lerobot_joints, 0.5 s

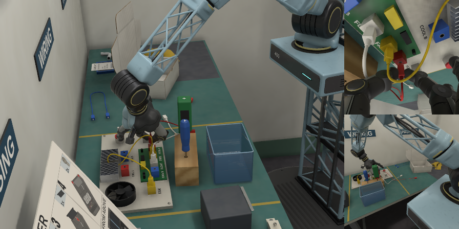R joints -30 53 -18 84 -5 66 62, 721 125 79, -26 -42 -87, 75 -66 10, 5, tips 0 -16 174, 30 95 176, 0 12 177, -30 95 176. Torso joints 508. Base. Camera 1009 1405 893, -24 -84 -49, -95 30 -5
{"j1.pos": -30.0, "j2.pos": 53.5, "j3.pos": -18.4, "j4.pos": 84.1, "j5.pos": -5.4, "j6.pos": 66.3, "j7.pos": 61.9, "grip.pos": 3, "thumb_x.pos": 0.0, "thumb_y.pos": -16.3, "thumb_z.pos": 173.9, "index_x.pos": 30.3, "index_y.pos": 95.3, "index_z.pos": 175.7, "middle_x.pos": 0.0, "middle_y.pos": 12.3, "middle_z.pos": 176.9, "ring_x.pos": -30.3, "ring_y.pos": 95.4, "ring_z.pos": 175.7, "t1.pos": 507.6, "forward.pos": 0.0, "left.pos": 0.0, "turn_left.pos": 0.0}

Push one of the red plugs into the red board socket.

{"j1.pos": -29.9, "j2.pos": 53.7, "j3.pos": -18.4, "j4.pos": 84.6, "j5.pos": -5.3, "j6.pos": 65.5, "j7.pos": 61.9, "grip.pos": 0, "thumb_x.pos": 0.0, "thumb_y.pos": 17.8, "thumb_z.pos": 153.9, "index_x.pos": 30.3, "index_y.pos": 95.4, "index_z.pos": 175.6, "middle_x.pos": 0.0, "middle_y.pos": -38.8, "middle_z.pos": 139.1, "ring_x.pos": -30.3, "ring_y.pos": 95.4, "ring_z.pos": 175.6, "t1.pos": 507.6, "forward.pos": 0.1, "left.pos": 0.0, "turn_left.pos": 0.0}
